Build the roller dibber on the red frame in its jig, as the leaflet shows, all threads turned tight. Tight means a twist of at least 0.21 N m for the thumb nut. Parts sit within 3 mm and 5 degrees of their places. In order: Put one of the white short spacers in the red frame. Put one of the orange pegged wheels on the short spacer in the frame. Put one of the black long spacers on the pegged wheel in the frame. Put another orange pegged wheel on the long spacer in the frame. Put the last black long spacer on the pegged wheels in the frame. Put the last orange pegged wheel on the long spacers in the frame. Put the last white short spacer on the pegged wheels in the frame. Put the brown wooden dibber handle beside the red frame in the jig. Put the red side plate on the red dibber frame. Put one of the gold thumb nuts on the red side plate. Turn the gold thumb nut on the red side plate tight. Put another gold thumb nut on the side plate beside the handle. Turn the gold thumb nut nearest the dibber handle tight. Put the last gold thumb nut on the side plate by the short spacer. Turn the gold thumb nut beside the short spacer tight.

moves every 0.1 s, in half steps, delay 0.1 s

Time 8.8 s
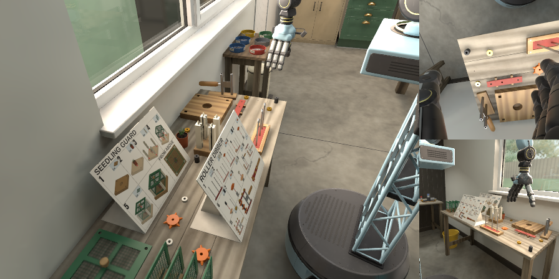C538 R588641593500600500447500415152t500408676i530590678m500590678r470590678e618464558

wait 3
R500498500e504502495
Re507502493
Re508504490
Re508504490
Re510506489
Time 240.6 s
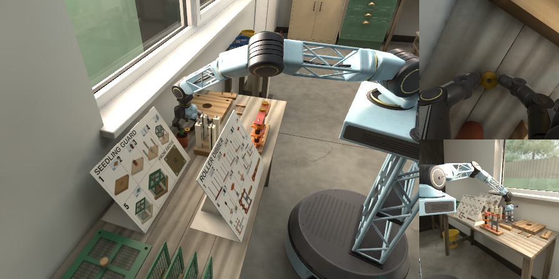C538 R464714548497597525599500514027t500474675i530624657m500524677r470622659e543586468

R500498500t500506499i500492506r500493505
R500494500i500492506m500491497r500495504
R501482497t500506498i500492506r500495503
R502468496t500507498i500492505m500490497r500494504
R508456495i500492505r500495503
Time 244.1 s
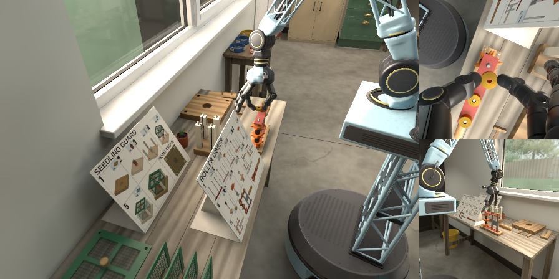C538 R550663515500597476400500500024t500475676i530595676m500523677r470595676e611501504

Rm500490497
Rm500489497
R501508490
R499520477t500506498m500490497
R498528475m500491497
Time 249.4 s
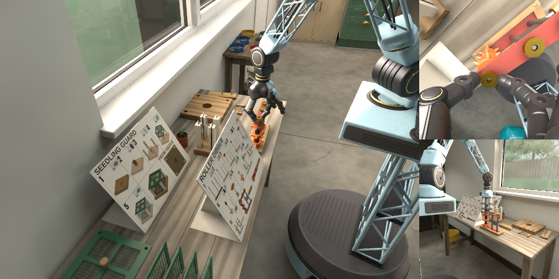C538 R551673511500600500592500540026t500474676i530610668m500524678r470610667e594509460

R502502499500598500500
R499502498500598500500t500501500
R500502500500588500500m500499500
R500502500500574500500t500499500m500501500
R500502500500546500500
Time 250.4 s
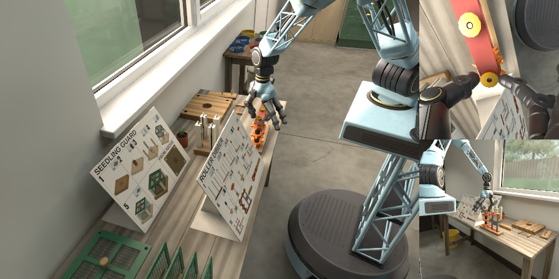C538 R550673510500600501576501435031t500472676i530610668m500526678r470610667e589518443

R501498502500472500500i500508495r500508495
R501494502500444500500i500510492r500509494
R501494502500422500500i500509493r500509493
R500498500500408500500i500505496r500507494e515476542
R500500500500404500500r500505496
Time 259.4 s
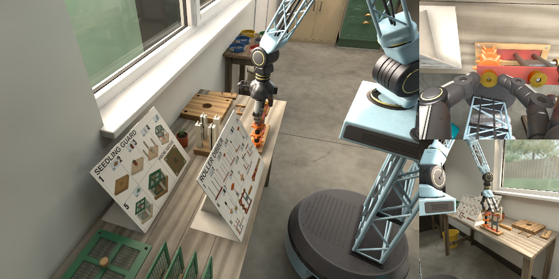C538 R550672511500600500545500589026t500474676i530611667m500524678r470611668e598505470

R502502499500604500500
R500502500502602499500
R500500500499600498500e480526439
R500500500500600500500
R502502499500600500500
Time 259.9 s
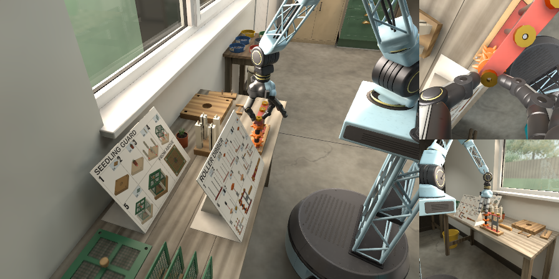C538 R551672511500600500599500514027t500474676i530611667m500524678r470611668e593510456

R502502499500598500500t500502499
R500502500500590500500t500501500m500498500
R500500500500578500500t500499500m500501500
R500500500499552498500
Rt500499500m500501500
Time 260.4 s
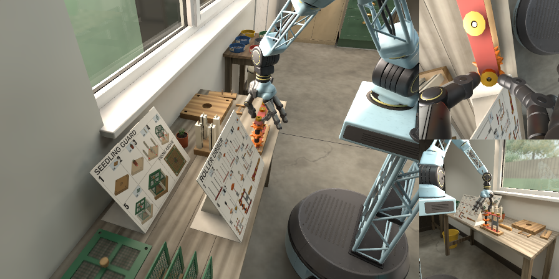C538 R551672510499600500581501441027t500474676i530611667m500524678r470611668e590517443

R501500502500504500500t500499500m500501500
Rt500498500m500502500
R500500500500498500500t500497500m500503500
R500500500500476500500t500498500m500502500
R500500500500448500500i500507495r500507495
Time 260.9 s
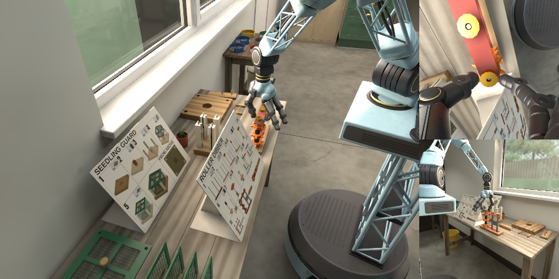C538 R551673510500600500576500435033t500471676i530611667m500527678r470611668e589518442

R501498502500424500500i500510493r500510492
R500498500500408500500i500510492r500510492
R500498500500402500500i500507494r500507494
R501500502501400502500i500505496r500505496
R499500503501398502500e516478547
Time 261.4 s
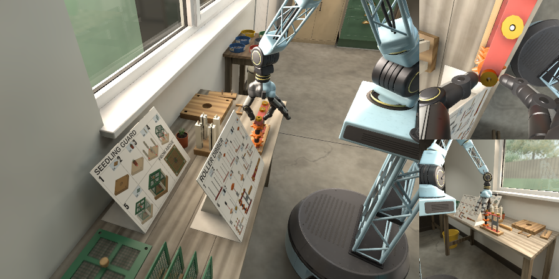C538 R551672511500600500600500508034t500470676i530622659m500527678r470622659e592512453

R500498500500398500500
R500498500500398500500
R498500501500396500500
R501500502500394500500
R500500500500394500500
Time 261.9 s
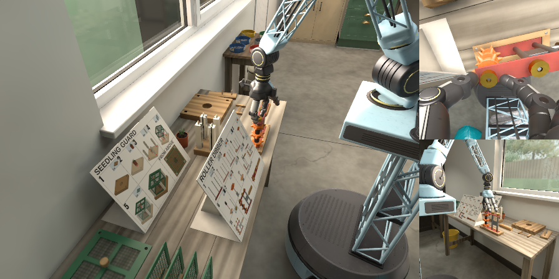C538 R550673511500600501549499587034t500470676i530625657m500527678r470625657e596507466

R500498500500394500500
R500498500500394500500
R500500500500392500500
R500500500500392500500
R500500500499392498500
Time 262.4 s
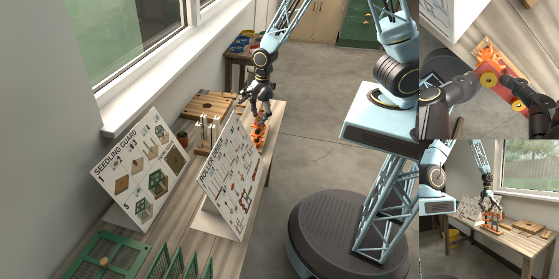C538 R550673511500600501452499588034t500470676i530625657m500527678r470625657e600503479

R502500499499392498500
R500500500498392501500t500502500m500499500
R500498500498400501500t500505500m500495500
R501498502500414500500t500503499i500498501m500496499r500498501
R500500500500448500500t500503499i500495504m500495499r500494505
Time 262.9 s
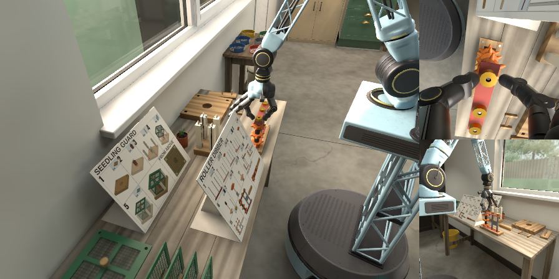C538 R550672511500600500400500509029t500473676i530624657m500525678r470624657e604502491

Rt500504499i500493506m500496499r500493506
Ri500494505r500494505
Ri500492506r500492506
R500500500500504500500
R500500500500528500500i500495503r500495503
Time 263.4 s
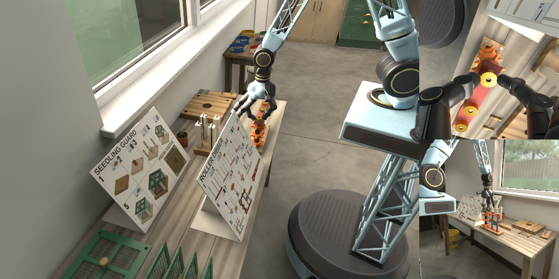C538 R550673511500600500400500494026t500474676i530614665m500523678r470614665e604502494

R500500500500560500500i500497502
R500500500500584500500
R500500500500598500500e486504456
R500500500500604500500
R500500500500606500500
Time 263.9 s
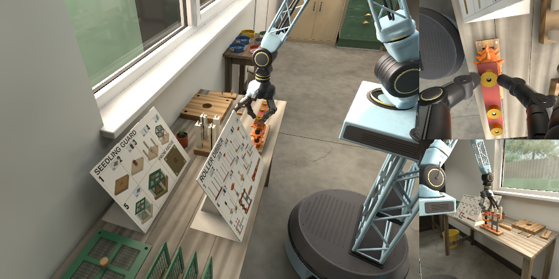C538 R550673511500600500413500550026t500474676i530611667m500523678r470611667e602502487

R501500502500606500500
R500500500500604500500
R500500500500602500500
R500500500500602500500
R500500500500602500500e483514447
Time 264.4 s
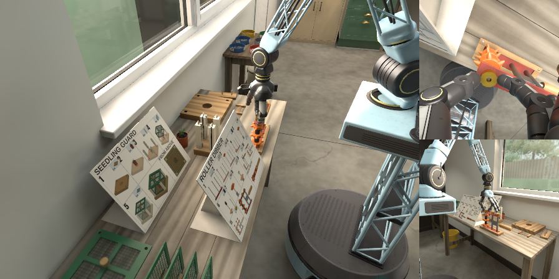C538 R551672511500600500503500600026t500474676i530611668m500523678r470611667e599504476

R500502500500602500500
R500500500502602499500
R501500502502600499500
R500502500500598500500
R500502500500598500500
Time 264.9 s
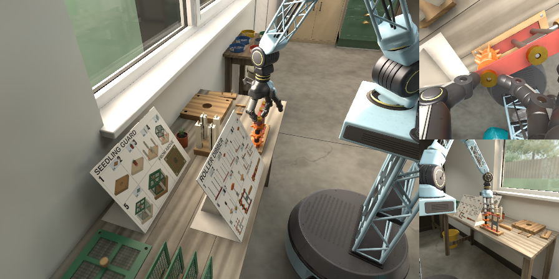C538 R551672511500600500583500555026t500474676i530611668m500523678r470611667e595508462

R500500500500598500500
R502500499500598500500
R500502500500596500500
R500502500500592500500t500502499e480532444
R500500500500584500500t500501500m500499500
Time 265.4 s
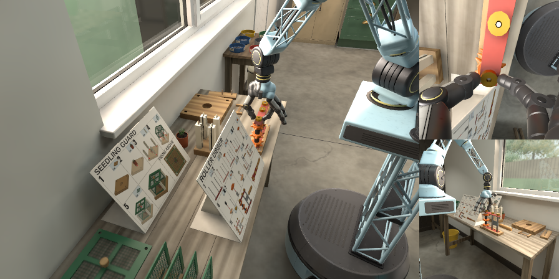C538 R551673511500600500595500467026t500474676i530611668m500524678r470611667e591514449

R500500500500570500500t500499500m500501500
R500500500499542498500
Rt500499500m500501500
Rt500499500m500501500
Rt500497500m500502500
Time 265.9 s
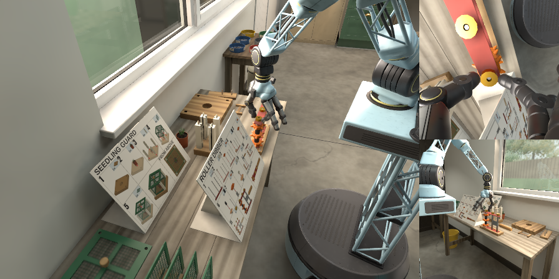C538 R551672511500600500572500431029t500473676i530611668m500525678r470611667e588519441

R500500500500496500500t500497500
R500500500500474500500i500503498r500503498
R501500502501448502500i500508494m500501500r500508495
R501500502501426502500i500510492m500501500r500510493
R501498502500412500500i500509493r500509493
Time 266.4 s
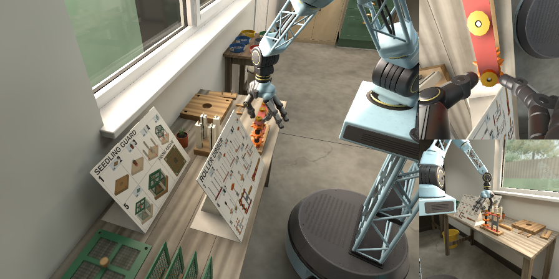C538 R551673511500600500588500453034t500470676i530616664m500527678r470617664e589517444

R500498500500406500500i500506495r500506495
R500500500500404500500i500504497
R500500500500402500500r500502498
R500498500500402500500
R500498500500400500500
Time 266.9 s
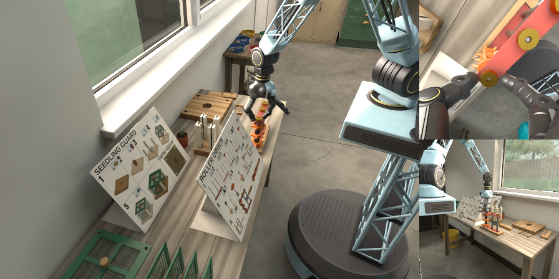C538 R551673511500600500592500540034t500470676i530624657m500528678r470624658e594510457

R500498500500400500500
R500500500500400500500
R501500502500400500500e514488544
R501500502500398500500
R500500500498396501500
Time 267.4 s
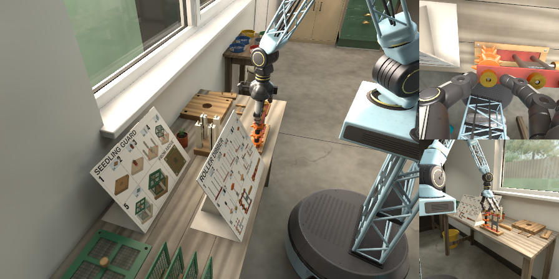C538 R551673511500600501521499598035t500470676i530624657m500528678r470624657e597506470

R500498500498396501500
R500498500500396500500
R499500498500396500500
R500500500500396500500
R501500502500394500500
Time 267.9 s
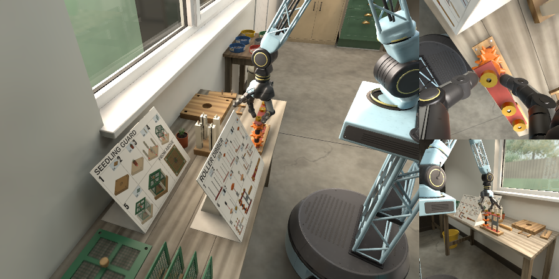C538 R550673510500600501430500572035t500470676i530624657m500528678r470624657e601503482

R500500500500396500500t500501500m500499500
R500500500500406500500t500505500m500495500
R500500500499420498500
R500498500499452498500t500502499i500499501m500496499r500499501
Rt500503499i500494505m500496499r500495505
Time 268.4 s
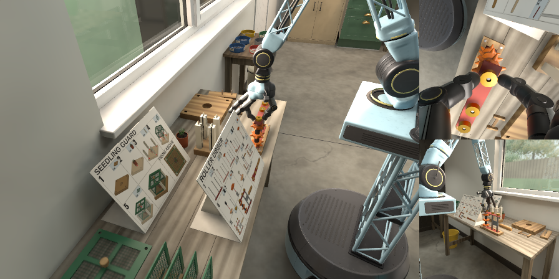C538 R550673511500600501400500494027t500473676i530624657m500524678r470624657e604502493

R500500500t500504499i500493506m500496499r500493506
Ri500493506r500492506
R501500502500504500500i500494505r500496503
R501500502500528500500i500496503r500495504
R500500500500560500500i500499500r500495504e492500472
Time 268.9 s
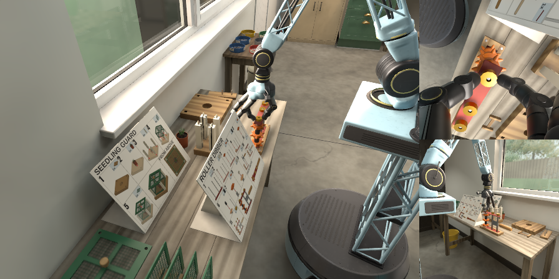C538 R550673511500600500400501493026t500474676i530616664m500523678r470616664e604502494

R500500500500586500500r500496503
R500500500500600500500i500498501
R500500500500606500500i500496503
R500500500500606500500
R500500500500606500500
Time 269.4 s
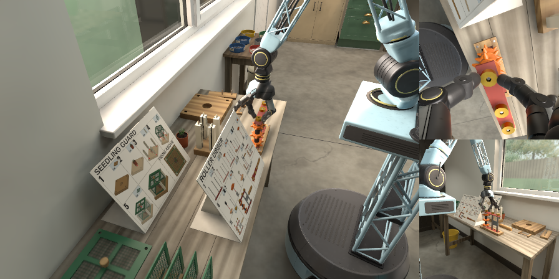C538 R550673511500600500431500572026t500474676i530612667m500523678r470612667e602503485

R500500500500606500500
R500500500502606499500e484510446
R500500500502604499500
R500500500500602500500
R501500502500602500500
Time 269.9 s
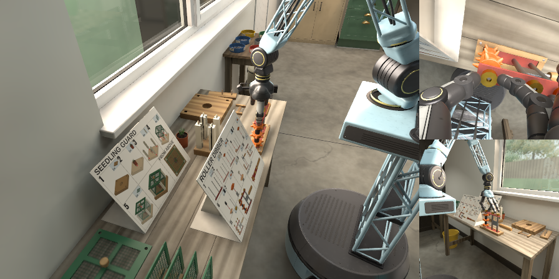C538 R551673511500600500513500599026t500474676i530610668m500523678r470612667e598505473

R500500500502602499500
R500502500502602499500e481520441
R500502500500602500500
R500500500500600500500m500496499
R500500500502598499500
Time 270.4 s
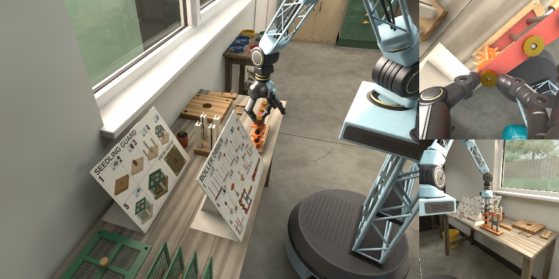C538 R551673511500600500589500546026t500474676i530610668m500523678r470612667e594509460

R500502500502596499500
R500502500500596500500
R501502502500594500500t500502500m500497499e480530446
R500500500500586500500t500501500m500499500
R499500498500572500500t500499500m500501500
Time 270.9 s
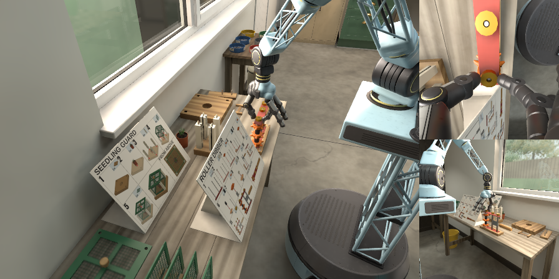C538 R551673511500600500591500458026t500474676i530610668m500523678r470612667e590516446

R500502500500542500500
R501502502500514500500t500499500m500501500
Rt500499500
Rt500497500m500503500
Rt500497500
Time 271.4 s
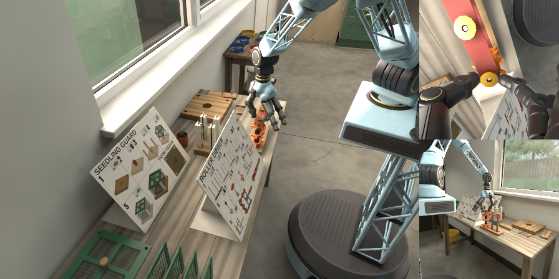C538 R551673511500600500571500430029t500473676i530610668m500525678r470612667e588519440

Ri500503498r500502498
R500498500500498500500i500508494r500507494
R500498500500476500500i500511492r500510492
R500500500500448500500i500510492r500509493
R501500502500424500500i500506495r500506495
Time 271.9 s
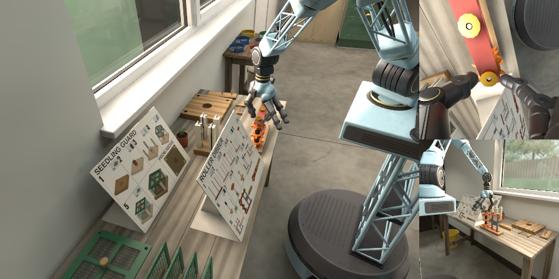C538 R551673511500600500579500439035t500470676i530620661m500528678r470619661e589519441

R501498502500412500500i500502498r500504497
R500498500500406500500i500504496
R500500500500404500500e516476544
R500500500500404500500
R500500500500404500500i500503497
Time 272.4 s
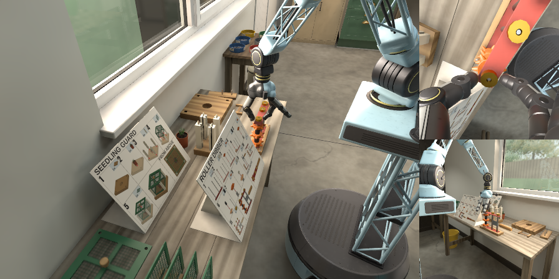C538 R551673511500600500599500510035t500470676i530622660m500528678r470625657e592512454

R500498500500402500500
R501498502500400500500
R500498500500400500500
R500500500498400501500i500503497
R500500500498398501500
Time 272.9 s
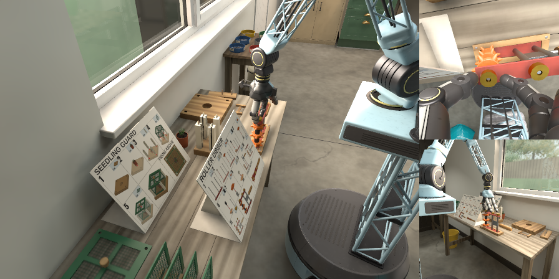C538 R550673511500600501543499590035t500470676i530621661m500528678r470625657e596507467

R501500502500398500500
R500498500500398500500i500503497
R500500500500396500500
R500500500500396500500i500503497
R500500500500396500500i500503497
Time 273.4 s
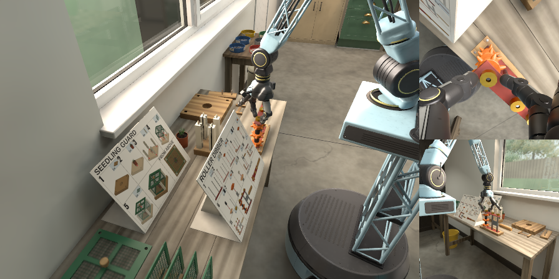C538 R550673511500600501449499586035t500470676i530618663m500528678r470625657e600504479

R500498500500396500500i500503497
R500500500499396498500t500502500i500507494m500498500e510496538
R500500500497406499500t500505500i500508493m500495500
R500500500498420501500t500503499i500506494m500495498r500499501
R501500502500452500500t500501500i500504496m500499500r500500499
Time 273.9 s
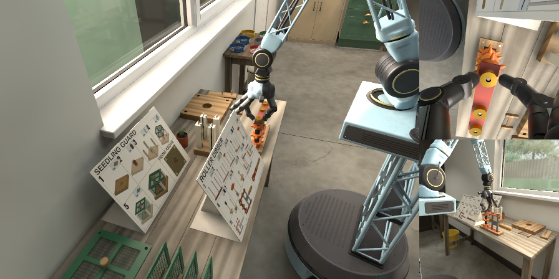C538 R550673511500600500401500511029t500472676i530621661m500525678r470625657e603503490

R500500500500484500500t500501500m500499500
Rt500503499i500503497m500495499r500499501
Ri500501499m500495499r500499501
R500498500500504500500i500499500r500498501
R500498500500528500500i500499500r500497502
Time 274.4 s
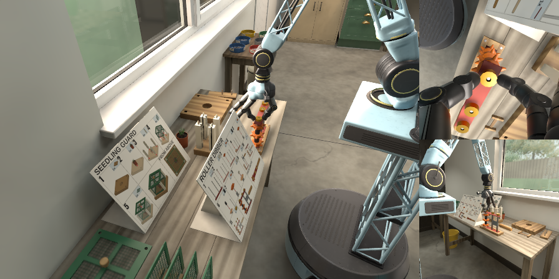C538 R550673511500600500400500497026t500473675i530618663m500523678r470621661e604502493

R500500500500560500500r500497503
R500500500500586500500i500503498r500493505
R500500500500600500500r500494504
R501500502500604500500
R500500500500606500500r500498501e483506451
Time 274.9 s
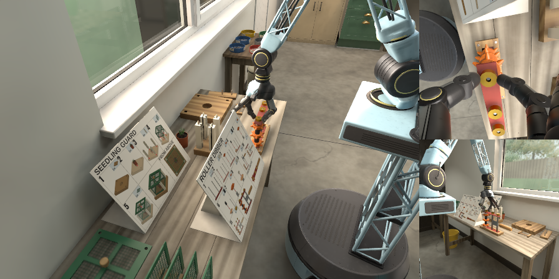C538 R550673511500600500421500561026t500473675i530615665m500523678r470612667e602503487

R500500500500606500500
R500500500500604500500
R501500502500602500500
R502500499500602500500
R502500499502602499500
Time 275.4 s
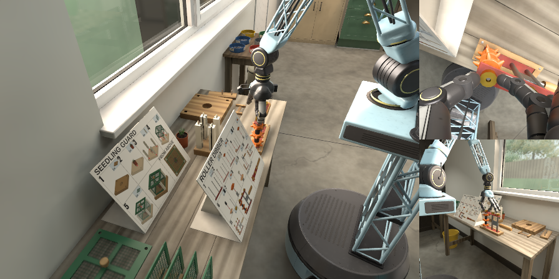C538 R550673511500600500506500600026t500473675i530617664m500522678r470611667e599504475

R500500500502602499500
R500500500500602500500
R500500500500600500500e483520447
R500500500500598500500
R499502498500598500500
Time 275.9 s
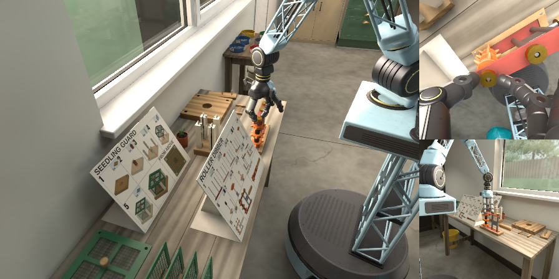C538 R551673511500600500585500552026t500474675i530617664m500523678r470611667e595508462

R500500500500598500500
R500500500500596500500t500502500m500495499
R500502500500596500500e479532442
R500502500500594500500m500496499
R499500498501584497500t500501500m500499500
